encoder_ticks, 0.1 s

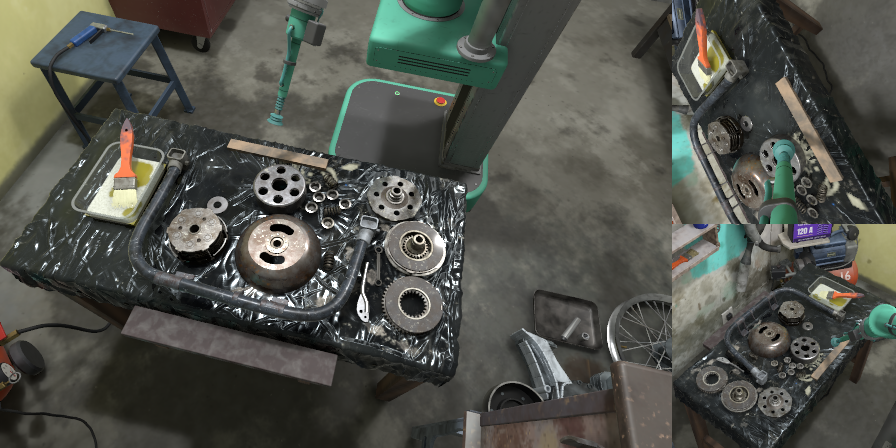R joints -57 -35 85 79 -151 -24 -114, 323 481 102, 17 51 -84, -33 -77 -54, 40. Torso joints 337. Camera 112 1009 666, 6 -50 -86, -97 -22 6
1401,1651,3014,2945,332,1773,753,40,337

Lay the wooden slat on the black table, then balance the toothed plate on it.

1400,1648,3008,2946,326,1765,764,40,314
